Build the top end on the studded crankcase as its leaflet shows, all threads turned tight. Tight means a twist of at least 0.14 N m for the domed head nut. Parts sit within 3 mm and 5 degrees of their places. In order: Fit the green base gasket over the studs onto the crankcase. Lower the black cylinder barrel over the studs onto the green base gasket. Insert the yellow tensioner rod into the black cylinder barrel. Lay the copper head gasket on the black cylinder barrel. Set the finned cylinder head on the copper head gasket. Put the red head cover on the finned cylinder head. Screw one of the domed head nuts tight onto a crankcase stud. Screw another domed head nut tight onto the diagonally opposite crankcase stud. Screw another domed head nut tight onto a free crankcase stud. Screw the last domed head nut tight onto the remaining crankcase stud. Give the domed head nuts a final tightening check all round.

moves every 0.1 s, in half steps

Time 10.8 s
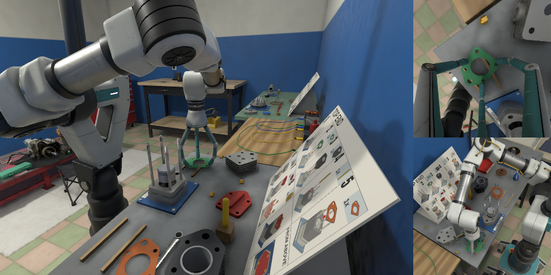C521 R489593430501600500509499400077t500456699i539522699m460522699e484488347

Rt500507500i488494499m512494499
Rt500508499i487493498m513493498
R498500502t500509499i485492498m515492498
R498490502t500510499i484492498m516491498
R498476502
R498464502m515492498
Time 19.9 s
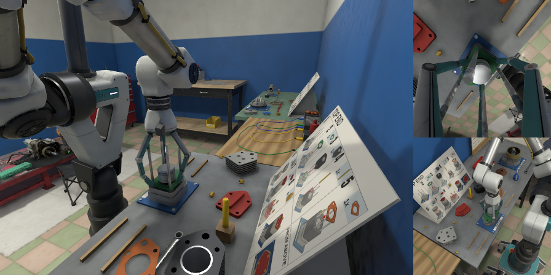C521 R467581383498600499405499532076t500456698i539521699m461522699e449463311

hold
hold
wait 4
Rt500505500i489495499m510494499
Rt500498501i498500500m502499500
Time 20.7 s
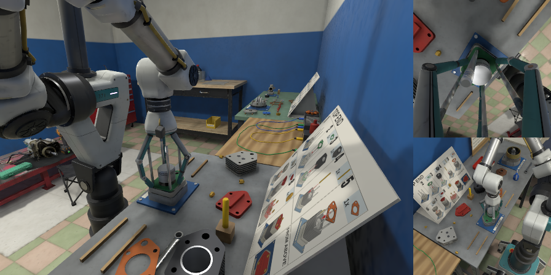C521 R467582384498600499405499532076t500456698i539521699m461522699e449463311

Rt500489501i507506500m493505500
R500500502t500487500i511508500m490507500
Rt500489500i511507500m489507500
Rm494503500
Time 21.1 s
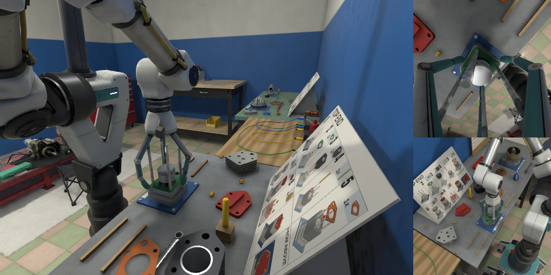C521 R467582383498600499405499532099t500444699i549528699m452528699e449463311

Ri501501500
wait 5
R498488502
R498470502
R498446502
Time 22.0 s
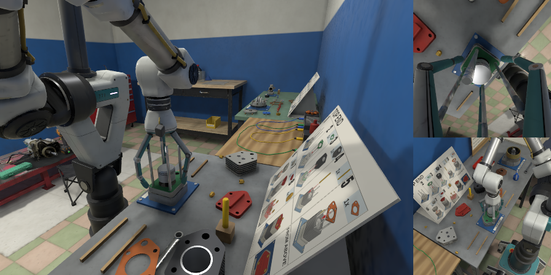C521 R467581383498600499405499532103t500442699i550529699m450529699e448462310

R500422504500500498500e450478480
R500406504e442474479
R500398504e442476481
R500398504e448482482
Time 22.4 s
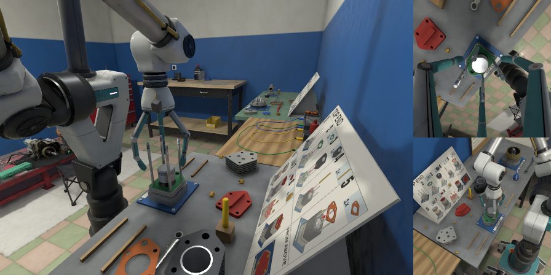C521 R467565383499600500405500532103t500442699i550529699m450529699e438458307

R500398504e451484486
R500410504e459486489
R500428504
R500454504
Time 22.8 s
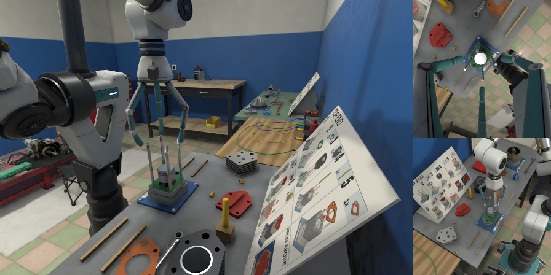C521 R467548384499600500405500532103t500442699i550529699m450529699e431454306

R500476504
hold
hold
hold
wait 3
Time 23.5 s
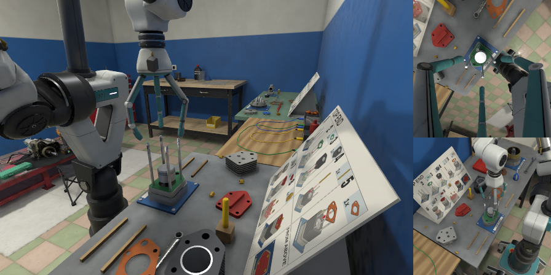C521 R467545384499600500405499532103t500442699i550529699m450529699e430454306

R505490489500498500500t500496500i504502500m496502500
R512484471
R524484438500494498500
R533490409500492498500
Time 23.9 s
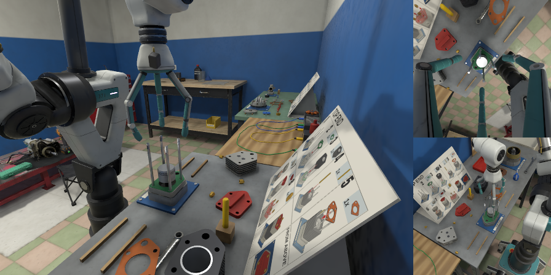C521 R470543376500600500405500530110t500438699i553531699m446531699e427456302

R542496390500492500500t500499500e458552430
R545502383498492500500
R544510385498490500500
R542524388498490500500
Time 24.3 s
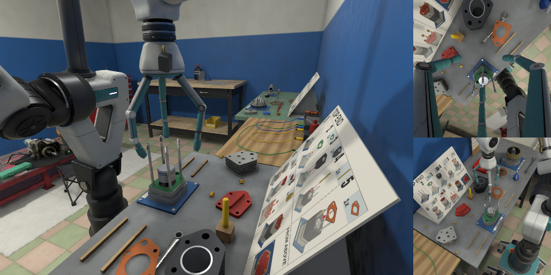C521 R478544355500600501403499524111t500438699i554531699m446531699e420466289

R539546396498490500500
R536562402498492500500e481558457
R535572408498492500500e483556462
R535576410498490500500e486554466
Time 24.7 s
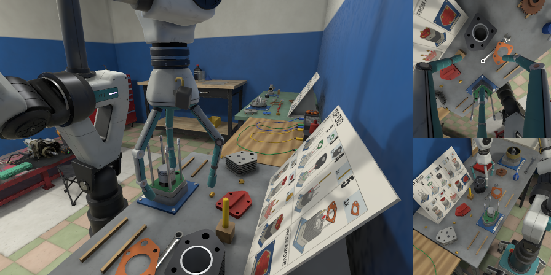C521 R484554338499600500402499519111t500438699i554531699m446531699e417477281

R535578410498490498500
R533574413498490498500
R525562428
R518544450498496500500
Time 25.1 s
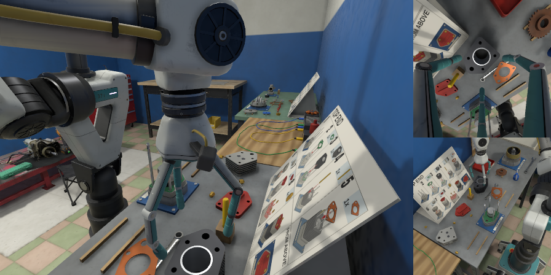C521 R491568322499600500401499514111t500438699i554531699m446531699e415486276

R509524473
hold
hold
hold
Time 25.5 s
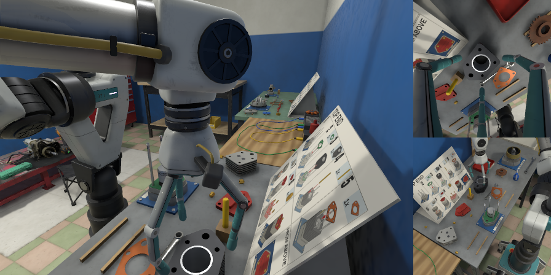C521 R492572318499600500401499513111t500438699i554531699m446531699e415488275

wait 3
R500498504
R500502504
R498518504
R498538502
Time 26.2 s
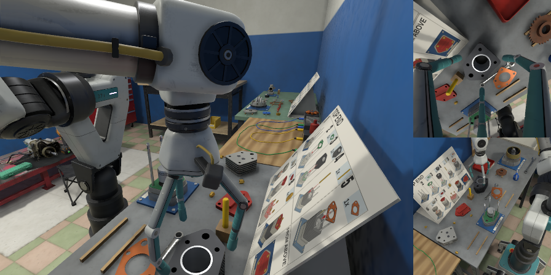C521 R492573318499600500401499513111t500438699i554531699m446531699e416489275

R498550502
R498552502e502538486
R498546502e500538486
R498538502
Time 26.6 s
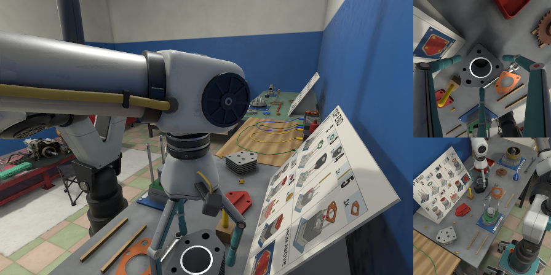C521 R492582318499600500401499513111t500438699i554531699m446531699e417494274

R500522502
hold
R498500504
hold
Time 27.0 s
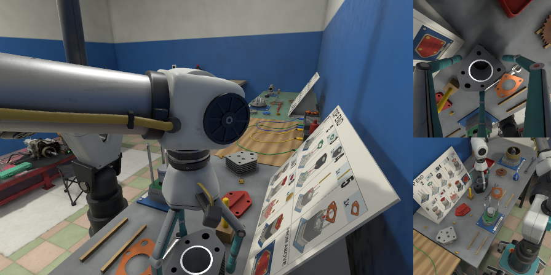C521 R492585318499600500401499513111t500438699i554531699m446531699e417495273

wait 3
R500498502
R500496502
hold
R500496502
hold
hold
Rt500506500i495497500m506497500
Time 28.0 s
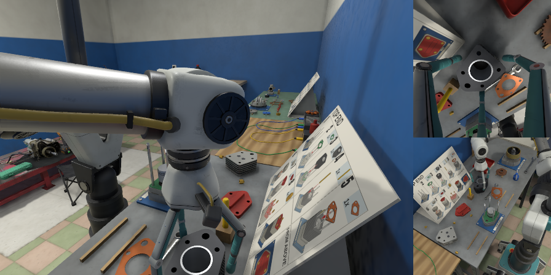C521 R492585318499600500401499513111t500438699i554531699m446531699e417495273

Rt500512500i490494500m511494500
Rt500512500i489494500m511494500
Rt500503500i495497500m506497500
Rt500523497i472484495m532481495
Rt500543490i447470484m557467483
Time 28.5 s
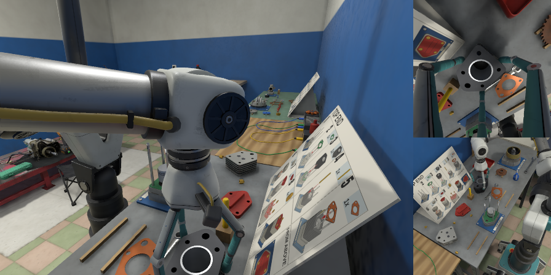C521 R492585318499600500401499513095t500447699i545526699m452528699e417495273

Rt500555485i435463474m569460473
Rt500553486i436464475m569459473
Rt500551487i436465475
Ri436468476m569457473
Ri435469476
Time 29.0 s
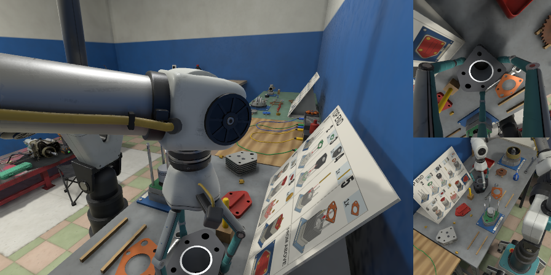C521 R492585318499600500401499513091t500450698i544523699m452529699e417495273

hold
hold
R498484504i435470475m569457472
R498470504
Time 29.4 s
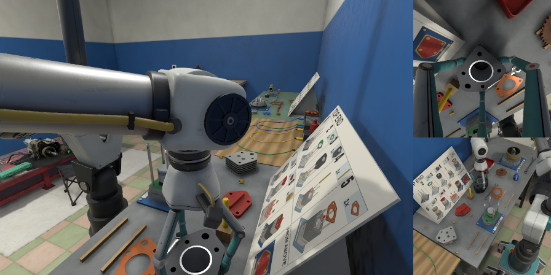C521 R492585318499600500401499513091t500450698i543523699m451528699e417495273

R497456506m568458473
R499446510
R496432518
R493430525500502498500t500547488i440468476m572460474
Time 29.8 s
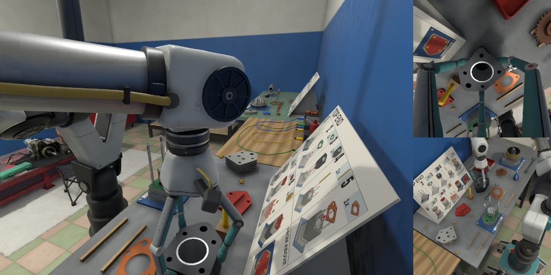C521 R491580318499600499401499513089t500454698i541521699m447529699e417493274

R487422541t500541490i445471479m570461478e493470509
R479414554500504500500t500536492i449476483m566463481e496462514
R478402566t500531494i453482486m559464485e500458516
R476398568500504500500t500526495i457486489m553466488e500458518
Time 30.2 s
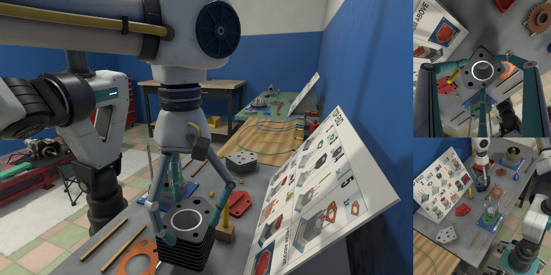C521 R489565326499600499401500515088t500456698i544514699m447533699e417486276

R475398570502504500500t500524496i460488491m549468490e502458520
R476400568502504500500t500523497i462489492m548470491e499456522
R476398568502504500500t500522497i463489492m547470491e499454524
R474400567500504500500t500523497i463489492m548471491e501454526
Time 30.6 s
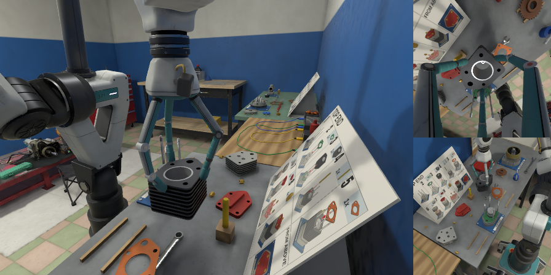C521 R484548338500600499402500517089t500455698i543515699m447532699e418477281

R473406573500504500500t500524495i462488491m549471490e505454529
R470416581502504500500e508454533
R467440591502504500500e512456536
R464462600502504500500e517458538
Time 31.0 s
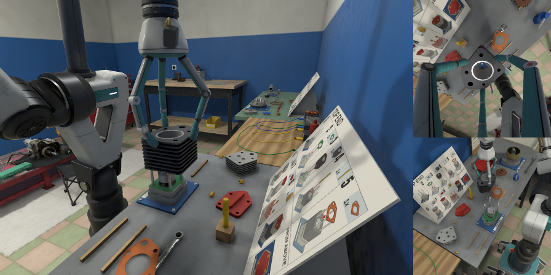C521 R479535352500600499402500520089t500455698i544514699m447533699e420468288

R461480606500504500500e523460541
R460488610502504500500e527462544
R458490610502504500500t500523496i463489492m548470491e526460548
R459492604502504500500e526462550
